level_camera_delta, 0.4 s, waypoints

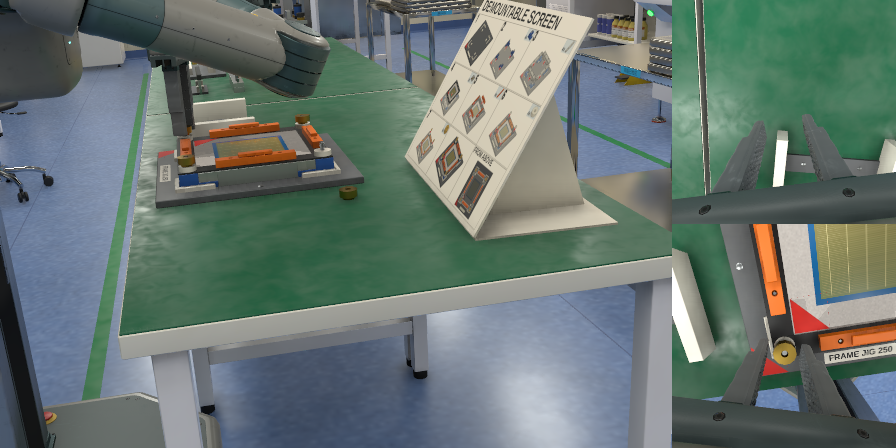R -302 317 1508, 0 100 0, -12 0 -99, 39. L -176 255 1880, 0 100 -1, 41 -1 -91, 46. Base. Camera 385, -2 33 94, 100 7 0

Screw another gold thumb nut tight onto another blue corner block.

R500499500500390500500 L500500500 B500500500
